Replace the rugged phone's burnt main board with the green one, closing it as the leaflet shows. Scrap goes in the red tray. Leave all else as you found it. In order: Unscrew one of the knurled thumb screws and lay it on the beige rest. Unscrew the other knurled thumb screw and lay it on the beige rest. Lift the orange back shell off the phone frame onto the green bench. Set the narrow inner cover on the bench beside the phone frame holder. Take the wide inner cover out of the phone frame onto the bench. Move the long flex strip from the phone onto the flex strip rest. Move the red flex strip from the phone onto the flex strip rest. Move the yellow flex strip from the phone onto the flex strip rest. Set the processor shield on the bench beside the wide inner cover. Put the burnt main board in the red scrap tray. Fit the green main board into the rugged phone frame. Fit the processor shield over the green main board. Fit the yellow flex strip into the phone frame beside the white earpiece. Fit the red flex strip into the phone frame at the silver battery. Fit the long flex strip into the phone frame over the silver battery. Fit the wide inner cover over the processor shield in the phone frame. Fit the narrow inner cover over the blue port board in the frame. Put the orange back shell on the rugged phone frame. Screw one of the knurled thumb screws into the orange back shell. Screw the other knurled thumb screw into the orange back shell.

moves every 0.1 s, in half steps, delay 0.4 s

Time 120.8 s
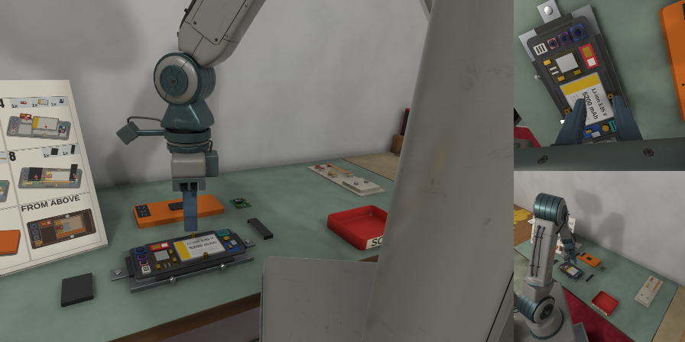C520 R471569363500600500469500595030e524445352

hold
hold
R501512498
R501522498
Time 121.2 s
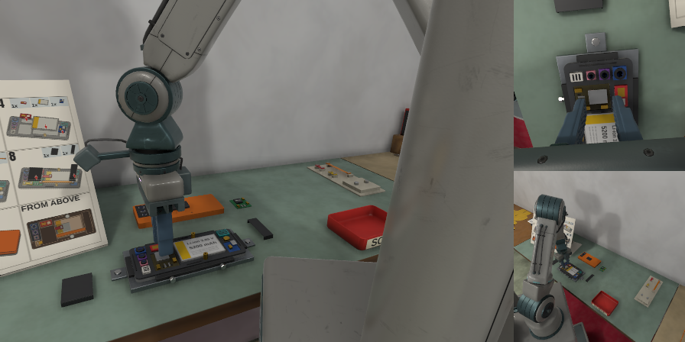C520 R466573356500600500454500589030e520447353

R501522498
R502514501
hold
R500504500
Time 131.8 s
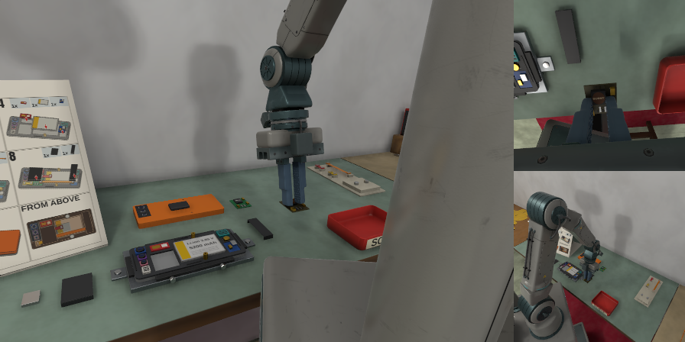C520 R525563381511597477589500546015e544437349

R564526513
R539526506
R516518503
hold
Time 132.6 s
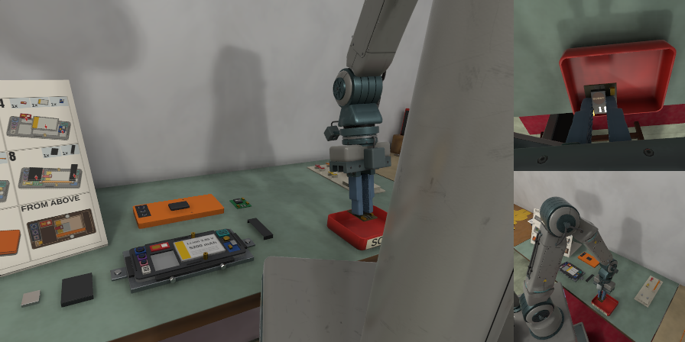C520 R552569387512597477589500546015e553439356

R494542499
R494544499
R497532501
R500522500
R502516501
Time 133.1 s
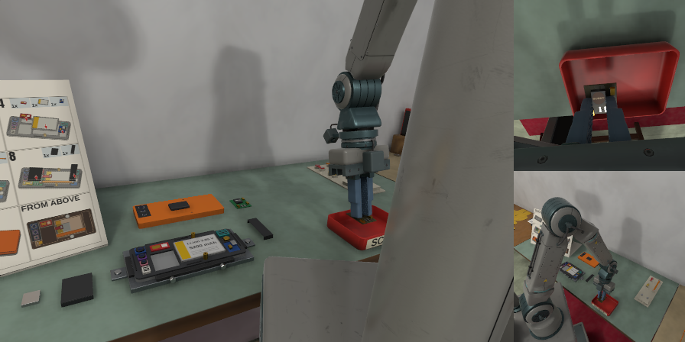C520 R552574387512597477589500546015e552441359

R500512500
hold
R500504500
hold
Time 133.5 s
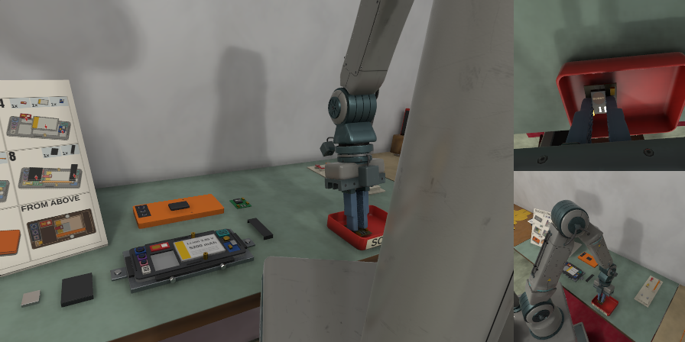C520 R551579387512597477589500546015e551444364

hold
hold
R500502500500500500510
R500502500500500500506
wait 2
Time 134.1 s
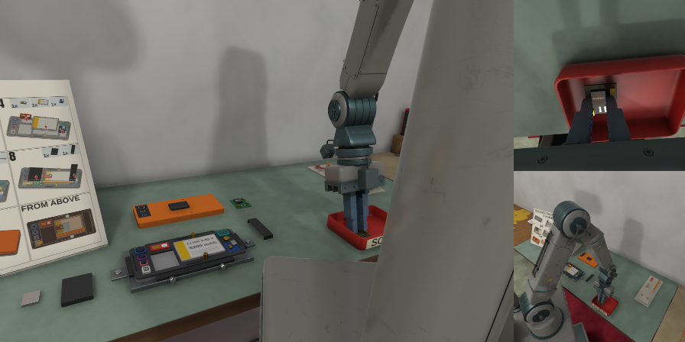C520 R551579387512597477589500546015e550444364

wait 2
R501498498
R501494498
R500486500
R500480500
R500470500
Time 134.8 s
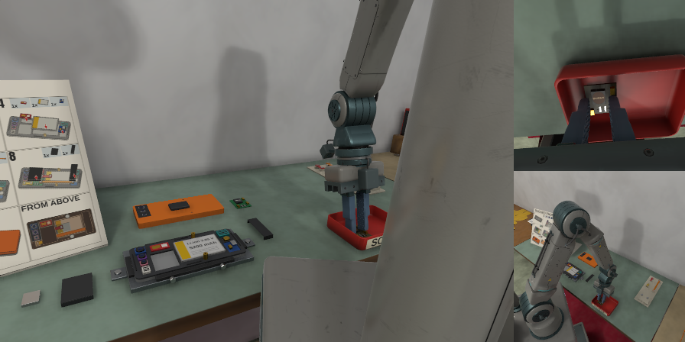C520 R551579387512597477589500546021e551444364

R495464502
R474460515
R447462527498500499506
R413472543
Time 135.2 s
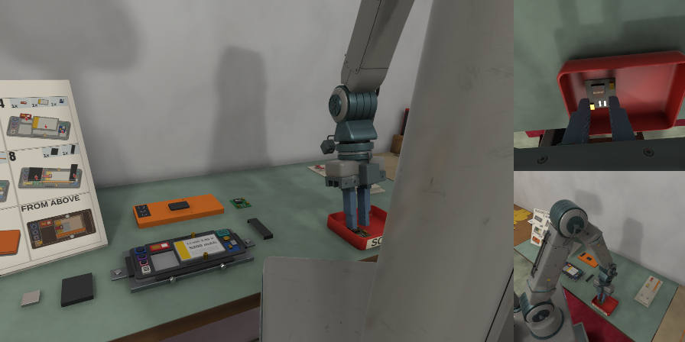C520 R551575387512597477589500546021e551441360

R388484556
R378496560
R375504561
R378512560
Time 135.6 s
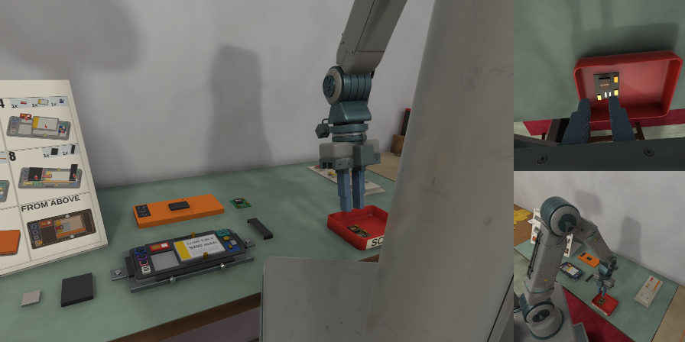C520 R544567391512597477589500546027e549440357

R379518560502498501500
R389526554
R405534546
R436540531
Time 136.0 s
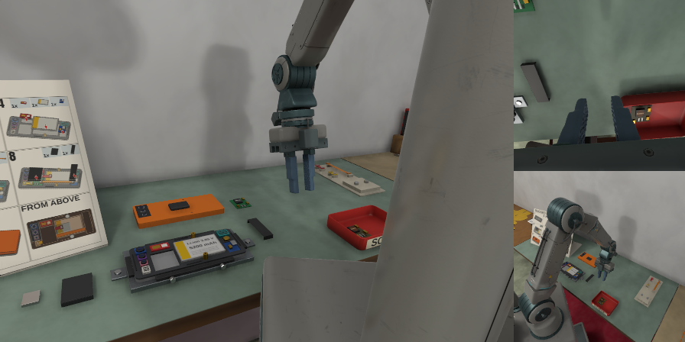C520 R518566403512596476589500546027e537448366

R463538519
R486524507
R497510503
hold
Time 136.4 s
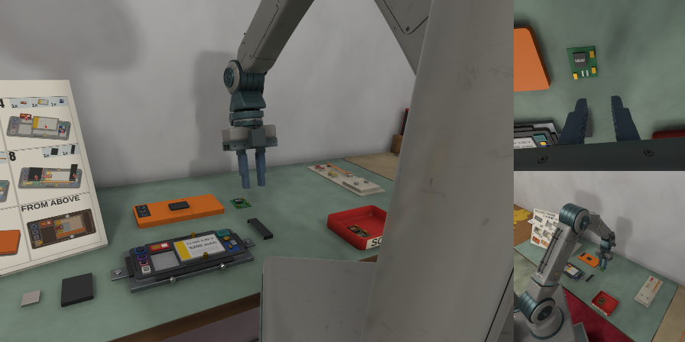C520 R496571414513596477589500547027e527459374

hold
hold
hold
R502502501
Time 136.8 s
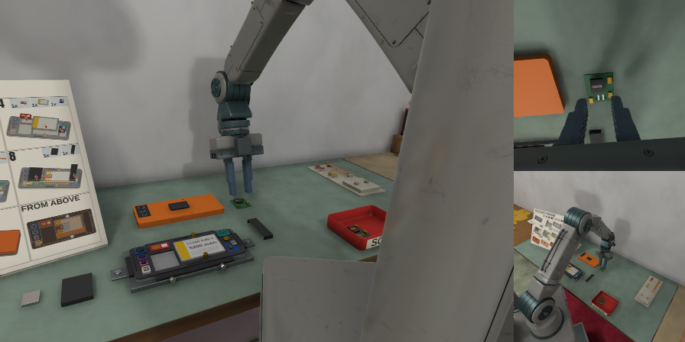C520 R493575415512597477589500546027e525461376

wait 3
R498520499500502500500
R496536500
R496534500500502500500
R497518501
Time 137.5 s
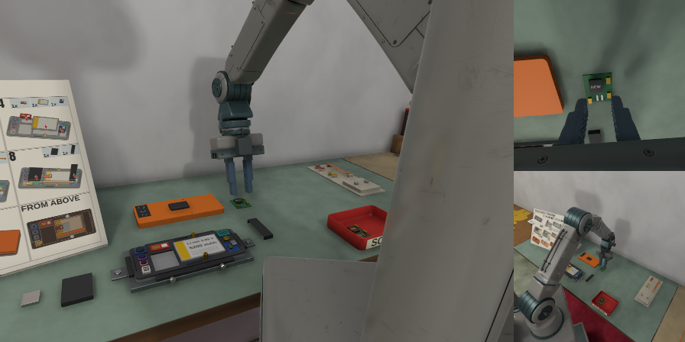C520 R493575415512597477589500546027e525461376

hold
R501504498
hold
hold
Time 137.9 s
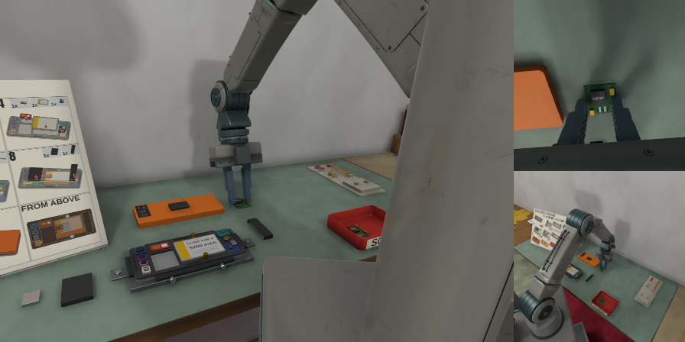C520 R492580415512597477589500545027e524464378

R500504500500500500483
hold
hold
hold
hold
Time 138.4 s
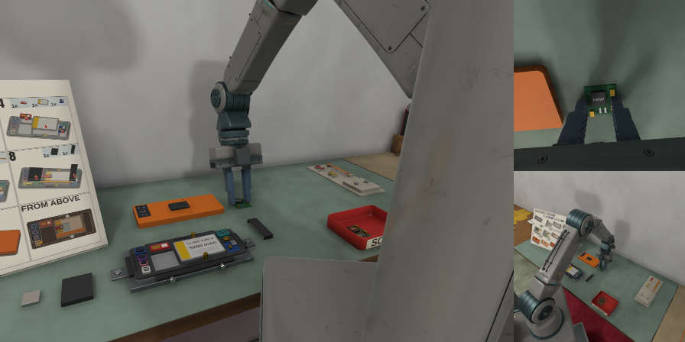C520 R492580415512597477589500545027e524464378

R500502500500500500495
R500502500500500500504
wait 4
R500500500
R500496500
R500490500
R501486498
R496476489
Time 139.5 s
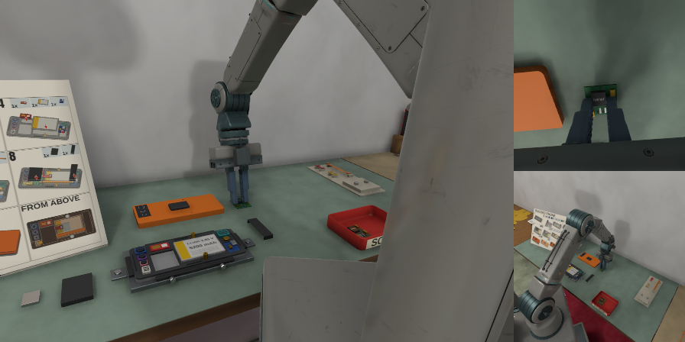C520 R492580415512597477589500545015e523464378

R490464474
R474460445
R463464416
R456474397
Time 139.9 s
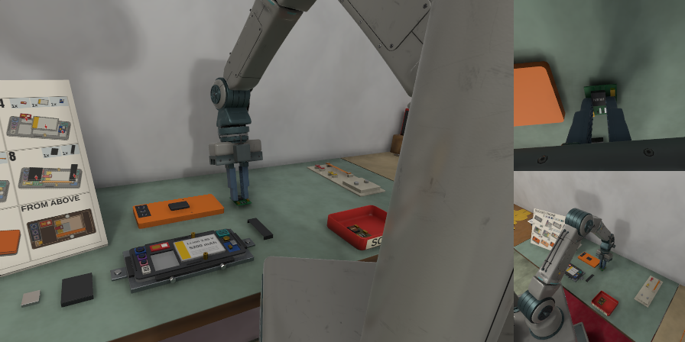C520 R492577414512597477589500545015e524462376

R453482389
R450490386
R449494383
R451502384
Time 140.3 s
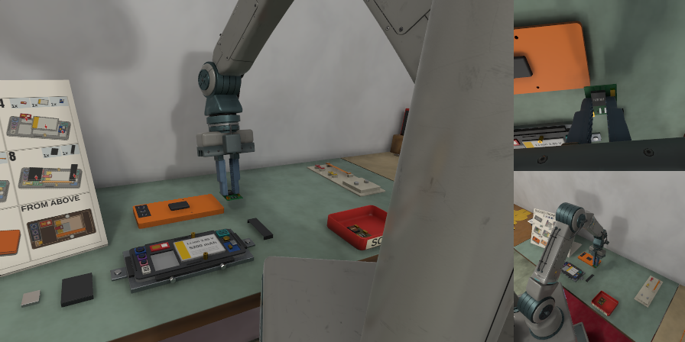C520 R485569399512597477589500545015e523454366

R452508387
R456516397
R462522413
R474528440
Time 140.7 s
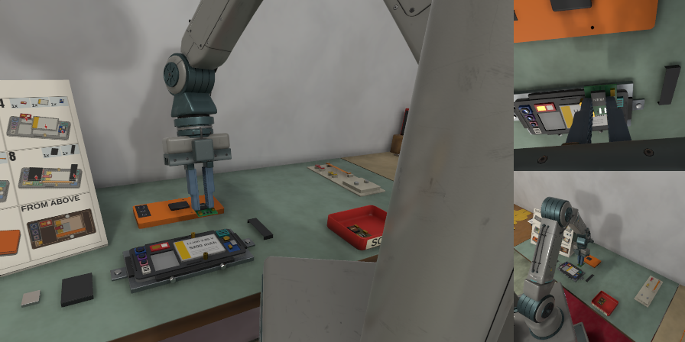C520 R475568374512597477589499545015e519449355

R487528466
R493518486
hold
R500502500
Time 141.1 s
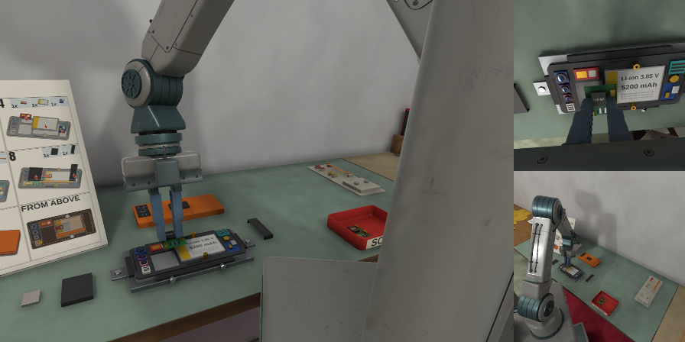C520 R467572356512597477589499545015e513449350

hold
R500502500501498503500
R497506501502498510500
R497512503504500515500
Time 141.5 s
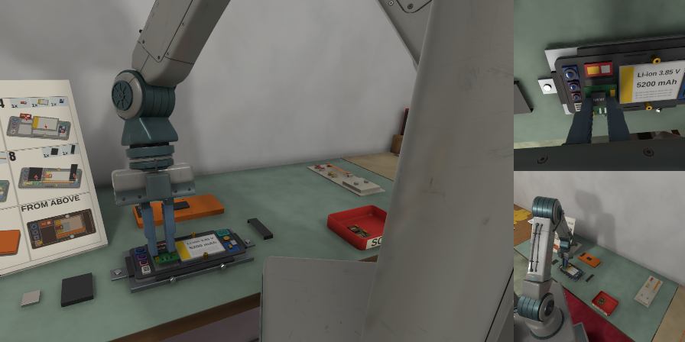C520 R466574354512597477589500545015e511450350

R499512502503500512500
R500510500501500507500
R500508500
R502508501
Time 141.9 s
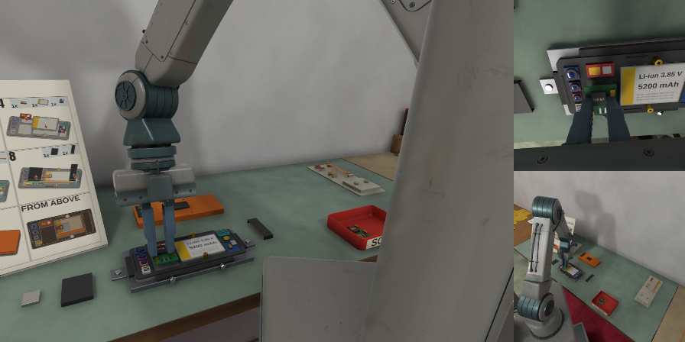C520 R466575354506597478589504546015e513449350

hold
R505504498
R507502499
R507502499499500497500
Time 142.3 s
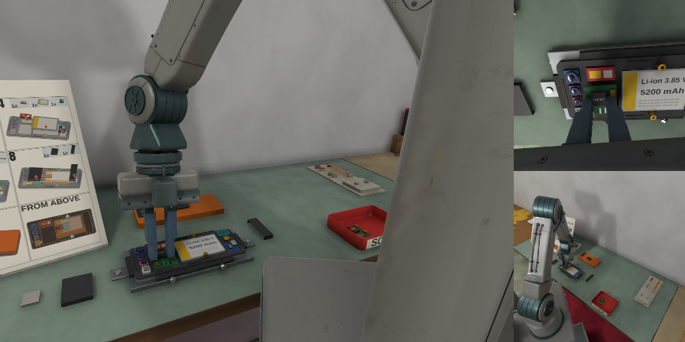C520 R466576354503598479589507546015e513449351

R504504500499500493500
R504504500499500488500
R504506500497500488500
R503506499496500489500
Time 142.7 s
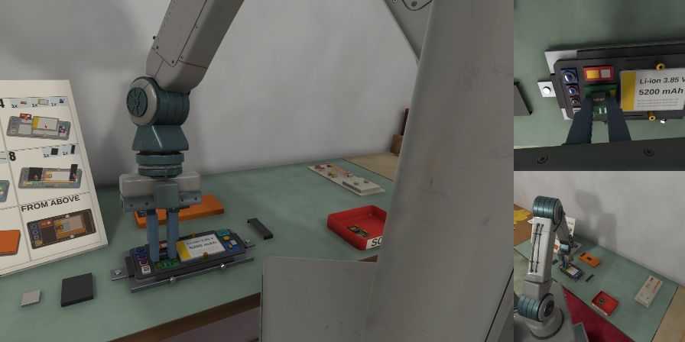C520 R467576354503598479589507546015e514449351

R503506499499500493500
hold
R502504501
hold
